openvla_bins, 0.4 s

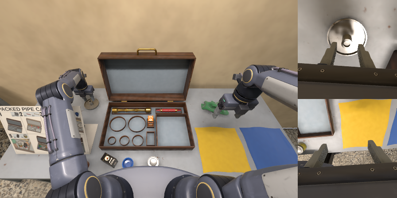R 333 70 579, 0 62 79, 100 0 0, 87. L -417 2 939, 0 62 78, 100 1 0, 44. Base. Head 0 52. Camera 800, 0 -62 -79

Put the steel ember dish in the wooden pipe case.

128 128 128 128 128 128 202 128 141 147 128 128 128 102 128 128 128 128 128
